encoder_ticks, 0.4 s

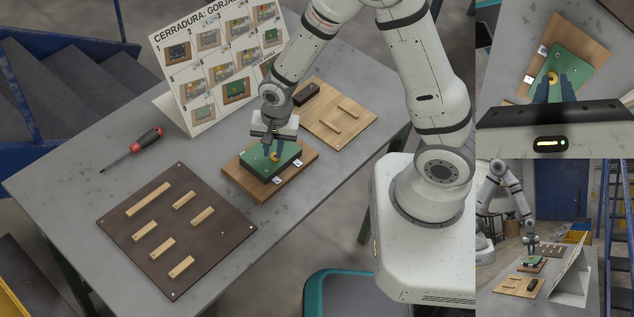R joints 22 26 133 0 21 73, 407 -141 77, 0 0 -100, 100 -8 0, 20. Torso joints 589. Base. Camera 415 720 1124, 6 -62 -78, -100 -9 0
2299,2343,3565,2044,2285,2877,20,589,0,0,2048

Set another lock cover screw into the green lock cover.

2438,2351,3539,2050,2302,2165,20,589,0,0,2048
